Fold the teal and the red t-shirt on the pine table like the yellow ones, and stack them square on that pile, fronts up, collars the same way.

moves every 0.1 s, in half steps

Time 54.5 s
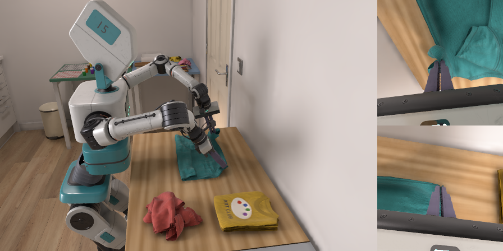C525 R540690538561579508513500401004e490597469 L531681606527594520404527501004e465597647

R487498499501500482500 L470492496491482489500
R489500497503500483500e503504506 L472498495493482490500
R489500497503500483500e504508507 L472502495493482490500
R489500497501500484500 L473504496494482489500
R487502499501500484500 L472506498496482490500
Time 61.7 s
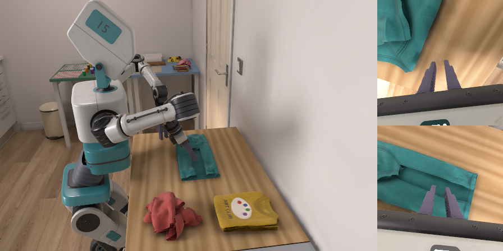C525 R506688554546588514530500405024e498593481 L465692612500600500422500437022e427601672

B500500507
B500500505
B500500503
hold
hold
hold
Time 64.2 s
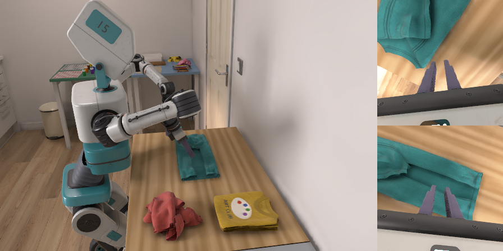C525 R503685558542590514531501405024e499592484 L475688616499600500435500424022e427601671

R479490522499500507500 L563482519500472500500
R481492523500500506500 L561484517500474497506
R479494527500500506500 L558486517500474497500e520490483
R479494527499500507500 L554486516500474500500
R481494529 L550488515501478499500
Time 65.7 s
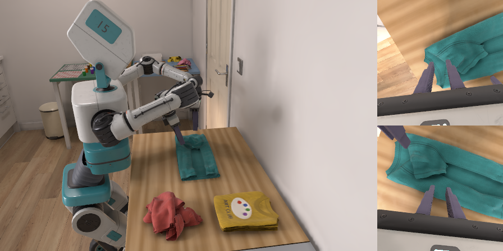C525 R490683586529595513531504405030e498593511 L510684623499600500490500401032e444601658

R491508552500500503503 L525508502501484499500
R490510554e487510548 L524510504501486499503
R488512558501500501504e484510548 L521510504500486500500
R488514561501500504500 L518512501500486500500
R488514564501500504505 L517514500501488499500
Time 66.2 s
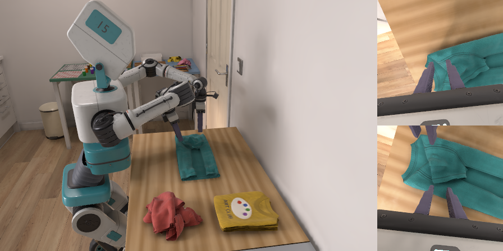C525 R487687602526596513530504405035e494598525 L515686624499600500504500400035e448604654

R490514565501498501500 L516514501501490499500
R488516567 L513516501500490500500
R490518568501500501500 L508520500499490499500
R490518565 L504520499499492499500
R494510541 L501512499500494500500
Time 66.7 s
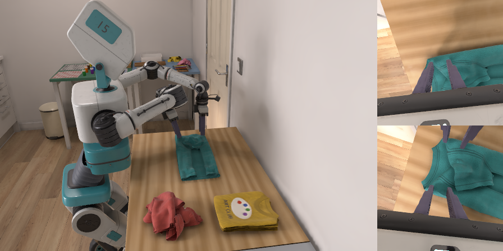C525 R485691620525596513531505405035e487605540 L518691624500600500512500401035e450607652

hold
R501500501
hold
hold
R501506499500500500503 L500506500500500500503
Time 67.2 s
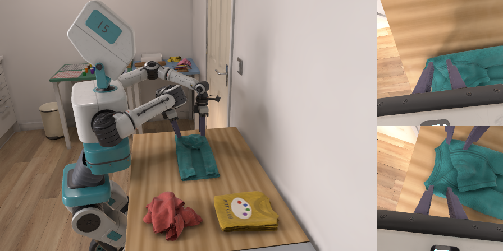C525 R485691620525596513531505405035e486606541 L518691624500600500513500401035e450607652

R503510500500500500505 L499512501500500500505
R503514500 L497518503
R501516501499500501507 L497518503500502500507
R501516501 L499516501
R501512501 L499514501
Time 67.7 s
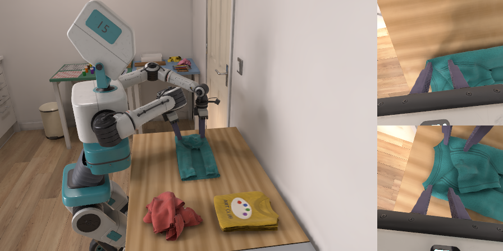C525 R485695621524596513531505405042e486608542 L517696624500600500512500401042e450609652

L499510501
R500502500
hold
hold
R500502500 L500500500
R503504500 L500504500
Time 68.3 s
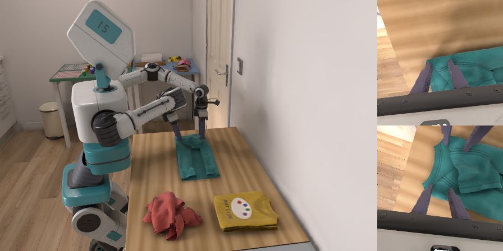C525 R485696621524596513531505405042e486609542 L517697624500600500512500401042e450609652

R503506500 L500506500
R501506501 L500508500
R501506501 L500506500
R501506501 L500506500
R501506501 L500506500
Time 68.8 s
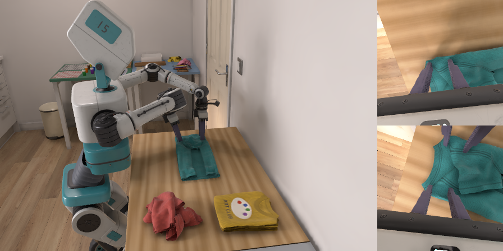C525 R486697621524596513531505405042e486610542 L517698624500600500512500401042e451610652

L500506500
R503504500500500500495 L500506500500500500495
L500506497
R503506497501500501490 L500508497500500500490
L501508496
R504506496500500500490 L500508497500500500494
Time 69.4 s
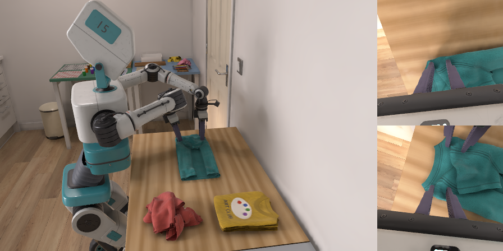C525 R486697620524596513531505405032e487610542 L518698623501600500512500401027e451610652

R503506497500500500494 L500508497
R503506497500500500490 L500508497501500501494
R503506497
R503508497500500500494 L499508496500500500494
R503508497 L500508494
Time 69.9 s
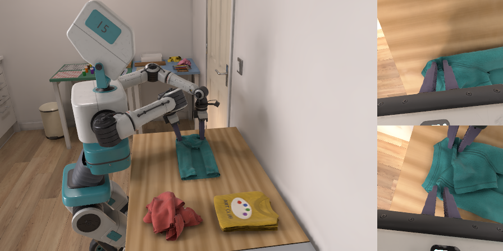C525 R486698619525596513531505405017e487610541 L518698623501600500512500401017e451610652

R503506497500498500494 L500508497499500501494
R501506496 L500508494
R501508496501500501496 L499508496501500501496
L500508494
R501508496
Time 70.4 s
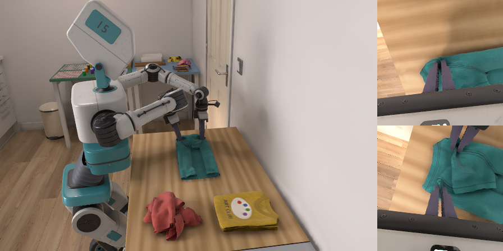C525 R487698619524596514531506405007e488609540 L518698622501600501512501401008e451610651

R503508494 L500508497499500501500
R503508494 L500508494
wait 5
R501510496 L499510499
hold
L500508497
hold
hold
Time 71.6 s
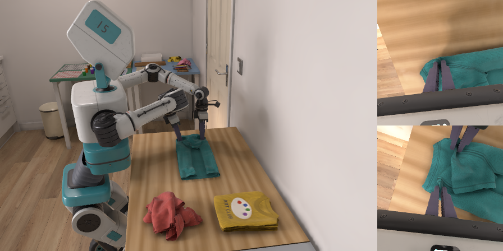C525 R487698618524596514531506405007e488609540 L518698621501600500512500401008e452610651

hold
R501488493 L500488494
R501466490 L500466492
R503450489500502500495 L501450487500500500495
R501448482501502499500 L503446483
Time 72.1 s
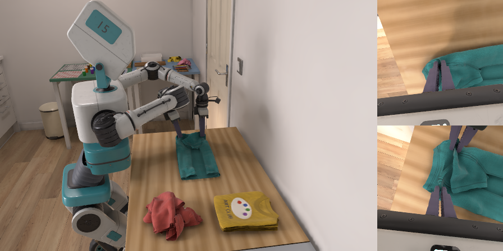C525 R487690616525596513530506405006e489606538 L518691619500600500512500401007e451607650

R504450476501504499500 L505448474500500497500
R504452470 L505452469
R504452465500504500500 L505454463
R505456457503506500500 L506456459500500497500
R506460453503506500500 L508458455
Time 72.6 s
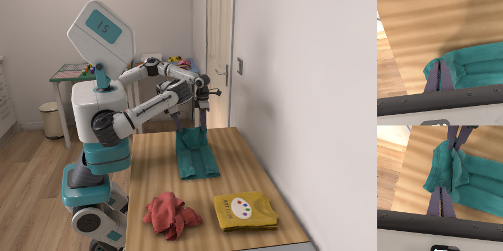C525 R488677606526595515526508404004e492596528 L519678610503600500512500401005e452601646

R506462450501506499500 L506462450500500497500
R508468446501506499500 L508466446
R508470443501508499500 L508470443500500497500
R508474440501508499500 L509476439501500496500
R506480439501508499500 L509480439501500496500
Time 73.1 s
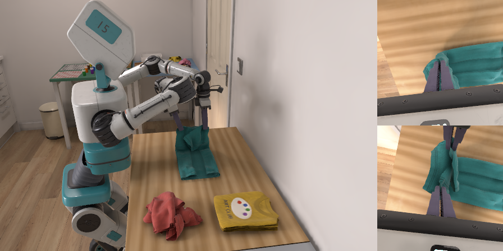C525 R490669591529595515520509403004e495589513 L521669594506600501512500401005e455596637

R507486438503508500500 L510484438499500496500
R509490436503508500500 L510488438499500496500
R509494436501508499500e502484441 L510494438501500496500
R507500438501508499500 L509500439501500496500
R506506439501508499500 L508506440500500494500
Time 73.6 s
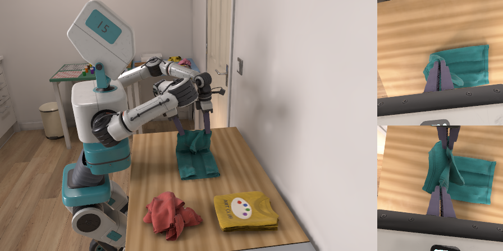C525 R492667574531594516513512402004e497586496 L523667577509600501513500401005e459595625

R508510443503506497500 L509510442
R506516445501506499500 L509516445500500497500
R506522448501508499500 L508520449500500497500
R506526453501506499500 L506526453499500496500
R505530457501504499500 L508530457499500496500e509508462
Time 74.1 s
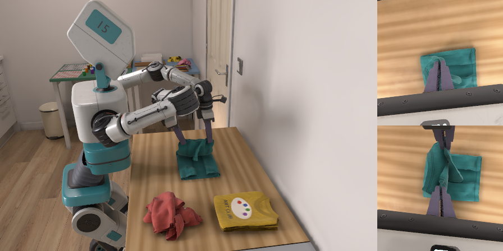C525 R494672560534593516508514401004e497589483 L525673563512599501513499401005e462598615

R504534462501504499500 L505534463e508512466
R504538465501504499500 L504536467500500497500
R504540473500504500500 L505540474500500497500
R503542480500504500500 L505542480
R501546484e507520501 L503546486
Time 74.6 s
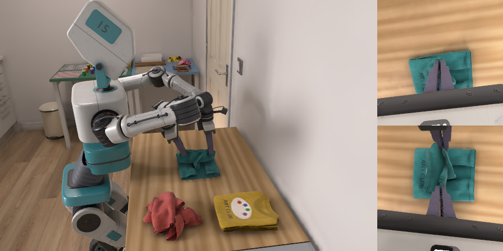C525 R495683552535592516505515401004e499595476 L526684556513599501513499401005e464603607

R501546490 L501544490
R500528497 L500528497501500499500
hold
R499500499
L500500500
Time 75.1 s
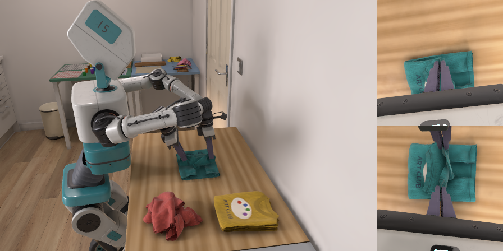C525 R494688551536592516505515401004e500598477 L526688555514599502513500401005e465606606

hold
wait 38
R500502500500500500510 L500502500500500500510
R500504500500502500511
R501504499 L501504499
R501504499500500500516 L501504499500500500515
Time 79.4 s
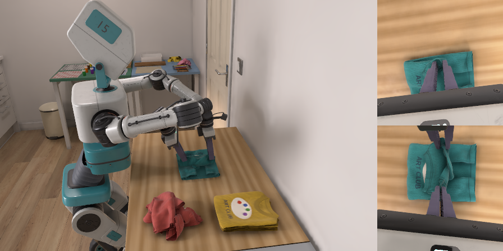C525 R495689551536592516504515401010e500598477 L526689555514599502513500401020e465607606

R500504497 L500504497
R500504497497500500500 L501504496
R501502496 L501504493
R501504493 L501504493497500500500
R501504484497500500500 L501504487494502500500
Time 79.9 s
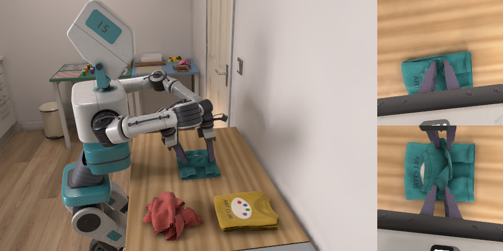C525 R495690550536592515504514401020e500599477 L526690553514599500512499401020e465608604

R503504480494500500500 L503504483493502499500
R504504476493498499500 L502504477490500499500
R504504473492498500500 L504504473487500499503
R504504470492498500500 L505504472487502499500
R504504470492498500500e494492486 L505504472487502496500
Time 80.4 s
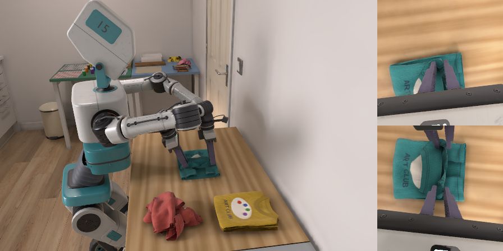C525 R496691542536593509506507400020e499599473 L527691546515598490511488401023e465610605

R504502470492498500503 L504502473489502497500
R504500473492500500500 L504502473487502499497
R504502473493500499500 L502502472487502499500
R504502473493500499500 L504500473490502499500
R504500473492498500500 L504500473490502499500
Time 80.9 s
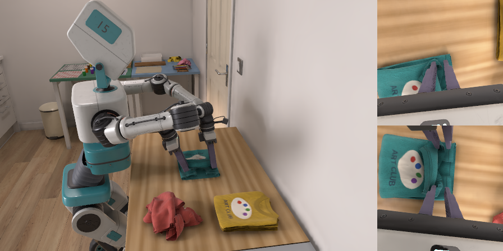C525 R497691535536593502507500400023e498598470 L528691539516597480509478403020e466613605

R504500470492498500500 L504500473489502497500
R504500470493500499500 L504500473489502497500
R504500473491500497500 L505500472490502499500
R504500473490500499500e497490497 L504500470490500499500
R505500472490500499500e496490496 L504500470490500499503
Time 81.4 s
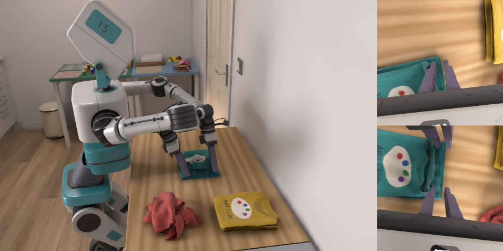C525 R498691527536593495508492401023e496597467 L529692531517594470508468405020e466615604

R504500470492500500500e493494490 L504500470489502497503
R505500472492500500500 L505500472490502499503
R503498483 L503500483493500499503
hold
L500500500500500500500
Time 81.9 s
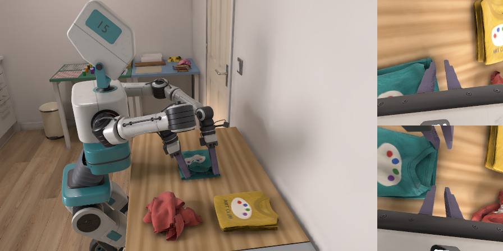C525 R498691522537593491508487401023e495596464 L530692526517592464507462408023e466618604

hold
L500500500
hold
hold
R504488501501500501503 L499484513503506500500
R507474501501498504506 L498468525503514500504
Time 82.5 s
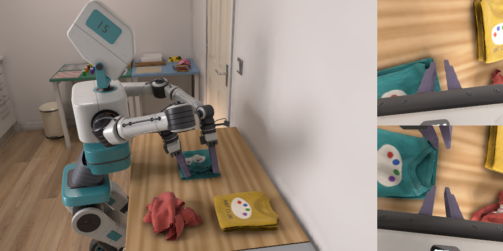C525 R499689523536593491508488401024e495595464 L530689528516592465504464407023e466617604

R509468503502498507500 L498460531503518500500
R509470503502498507500 L498462534506518500506
R510470504503496506503 L495464537506520500500
R507472504503496506505 L495464540506520500500
R506472506501496504500 L495466543507522501500
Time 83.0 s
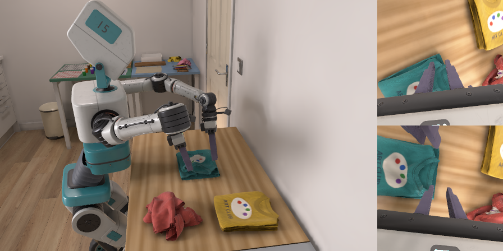C525 R501681524530595495512491401034e490593457 L529679538510594467486468406029e466612610

R504474504501496504503 L492468545508524500504
R504474504501498504500 L491468550507526498500
R504474507501498504500 L492468554507528498500
R503476508501496504500 L491470558510530498500
R503476508503494503504 L491470561511530497504
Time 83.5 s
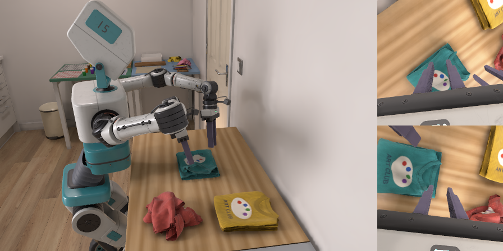C525 R502674525527596497516493401041e488592454 L527670553504596473461476411037e464607616

R502476507503494503500e490488496 L487470562510532496500
R500476508 L488472564508534497500
R503478511501496501500 L488474564508534497500
R503478511501494504503 L487478562508534494504
R502478513501494504500 L487480560508534494500
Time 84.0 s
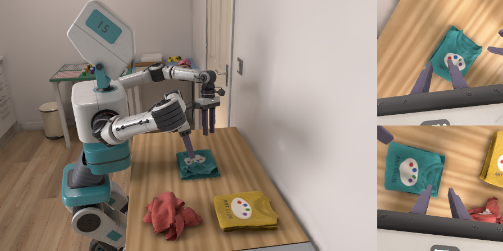C525 R502668528524597500520495402044e487589454 L524663570502598480434486426041e462603626

R500478514501494501500 L487482560507534496500
R500478514501492501500 L487484557506534497500
R500480514503492503503 L484484557504534496504
R502480516503494503500 L483484555506534494500
R500480517501494501500 L481486557506534494500
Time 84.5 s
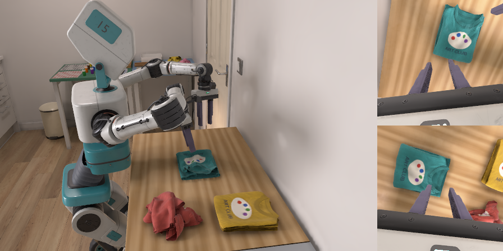C525 R503662532522597504527497404047e486588455 L520659586501599484413493451045e457601637

R499480518500492503500 L481486554503536494500
R499482518500492503500 L480488555501536496503
R499484518501492501500 L478488554501536496500
R497484520501492501503 L477490553503536494500
R497484520501490501500 L475492551503536494500e471494539
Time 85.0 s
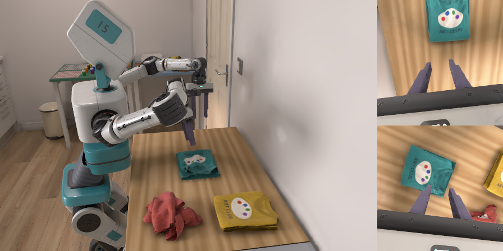C525 R502657537520598506534499406047e487586458 L514656601501599486401499483048e451600648

R497484520501492501500 L477494550501534496500
R499490513503496500500 L486498531501522499500
L496500510500508500503
hold
hold
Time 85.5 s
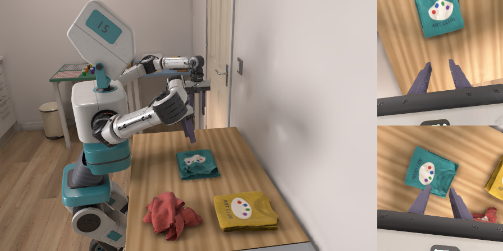C525 R502655539520598508537500407050e487585459 L512655606501599486400501496051e447600653

hold
hold
hold
B496500503
B485500513
B469499527
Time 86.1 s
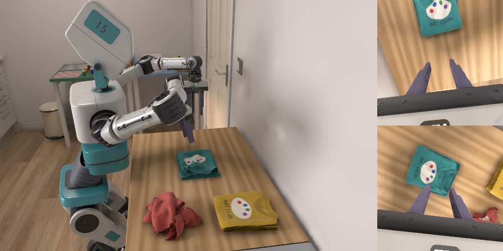C525 R499656541519598508540500408050e486585460 L507656608501599486400500494051e443600653

L494496500 B455498539
R496498501 L494496500 B447498546
R499500501500498500500 B445498548
B449498544
R501500499500500500500 B459498536
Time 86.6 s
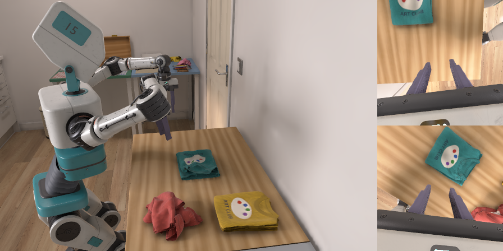C525 R472655547518598511555500416050e475585465 L468655614504599486403501477051e400600649

B474499524
B490500510
R503502500 L504504501 B499500497
R503502500 B502500486
B501500477
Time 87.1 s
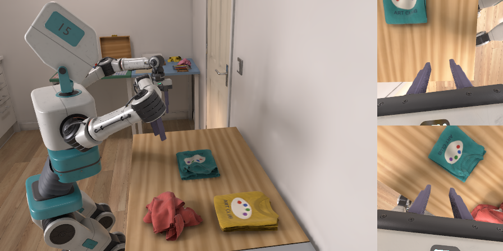C525 R468655545518598511555500417050e470585464 L465655612504599486403500477051e391600646

L500498497 B500500468
R500500497 L501500499 B500500459
R500500497 B500500451
L501500499 B499500445
B499500438
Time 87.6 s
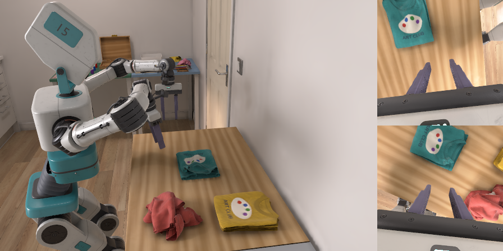C525 R469655526519598508540500408050e458585447 L478655593501599486400500494051e410600640

R499500499500502500500 B500500432
B500500428
L501500499500502500500 B500500424
B500500421
B500500419
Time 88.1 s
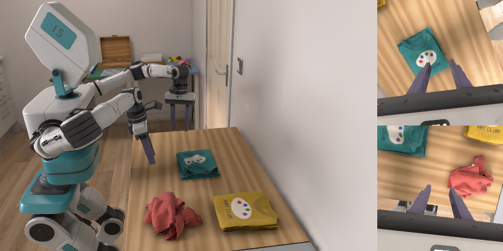C525 R464655496521598502511500401050e431585424 L491655557497599486403500523051e438600622

B500500419
B500500420
B500500421
B500500424
B500500428
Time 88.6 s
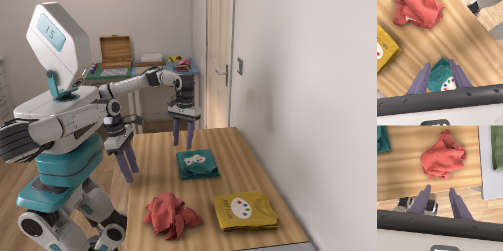C525 R449655468521598496481500402050e397585409 L493655519493599488414500551051e462600596

B500500433
B500500439
B500500446
B500500453
L500500503 B500500460
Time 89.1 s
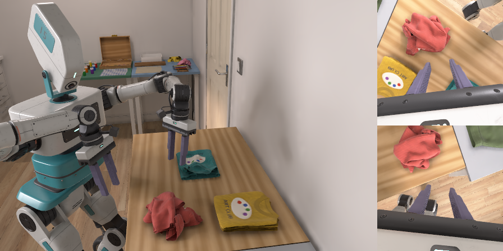C525 R434655451519598492461500408050e369585404 L488655492491599490427500568051e474600572

R501500501 B500500469
L501500501500498500500 B500500479
B500500488
R501500501 L501500501 B501500498
B506500512
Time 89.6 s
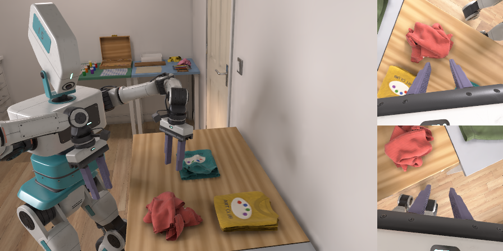C525 R430655448519598491456500410050e360585404 L486655485490599490430500571051e477600564

B513500528
R503500500500498500500 L503502503 B521501543
R504500501 B527501555
B531502564
L501500501 B532502569
